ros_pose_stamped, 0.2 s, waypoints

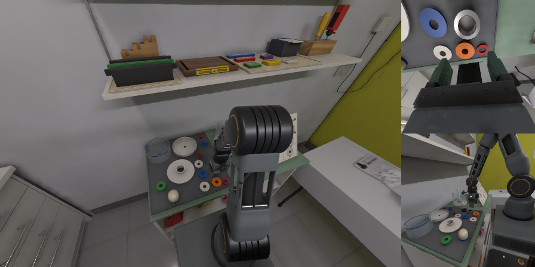R 360 -86 106, 0 0 -100, -1 -100 0, 73. Base. Camera 18 139 744, 69 -25 -68, -33 -94 0
pose: {position: {x: 0.3605, y: -0.0859, z: 0.1060}, orientation: {x: 1.000, y: -0.006, z: -0.001, w: 0.001}}
gripper: {position: 0.0729}
base: {forward: 0.0000, left: 0.0000, turn_left: 0.000}

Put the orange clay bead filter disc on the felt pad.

pose: {position: {x: 0.3426, y: -0.0743, z: 0.0704}, orientation: {x: 1.000, y: -0.006, z: -0.002, w: 0.000}}
base: {forward: 0.0002, left: 0.0000, turn_left: 0.000}
